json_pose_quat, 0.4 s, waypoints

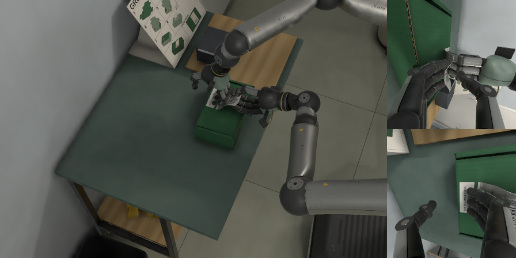R 734 -136 902, 30 -5 -95, -94 13 -31, 61, tips 0 -40 145, 23 38 147, 0 39 146, -23 39 146. L 626 -119 920, 93 -14 -35, 34 -6 94, 21, tips 0 19 145, 23 -15 146, 0 -20 146, -23 -17 145. Base. Camera 474 838 2371, 16 -48 -86, -97 -23 -5
{"right": {"position": [0.734, -0.136, 0.902], "rotation": [0.101, -0.647, 0.746, -0.119], "gripper": 0.061, "thumb": [0.000, -0.040, 0.145], "index": [0.023, 0.038, 0.147], "middle": [0.000, 0.039, 0.146], "ring": [-0.023, 0.039, 0.146]}, "left": {"position": [0.626, -0.119, 0.920], "rotation": [0.432, 0.623, 0.533, 0.375], "gripper": 0.021, "thumb": [0.000, 0.019, 0.145], "index": [0.023, -0.015, 0.146], "middle": [0.000, -0.020, 0.146], "ring": [-0.023, -0.017, 0.145]}, "base": [0.000, 0.000, 0.000]}

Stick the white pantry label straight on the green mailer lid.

{"right": {"position": [0.732, -0.137, 0.895], "rotation": [0.100, -0.648, 0.745, -0.121], "gripper": 0.067, "index": [0.023, 0.043, 0.147], "middle": [0.000, 0.044, 0.147], "ring": [-0.023, 0.046, 0.147]}, "left": {"position": [0.617, -0.118, 0.917], "rotation": [0.429, 0.625, 0.536, 0.370], "gripper": 0.031, "thumb": [0.000, 0.022, 0.145], "index": [0.023, -0.019, 0.147], "middle": [0.000, -0.027, 0.145], "ring": [-0.023, -0.020, 0.146]}}
